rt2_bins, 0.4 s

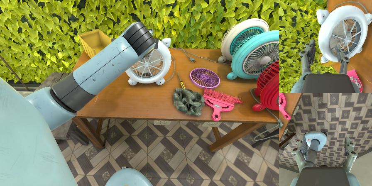R 516 -242 236, 0 0 -100, 0 -100 0, 104. L 479 387 246, 69 52 -50, -38 -32 -87, 62. Camera 124 56 515, 43 46 -77, 73 -68 0

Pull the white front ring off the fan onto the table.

0 128 128 128 128 128 128 0 147 142 114 128 128 132 102
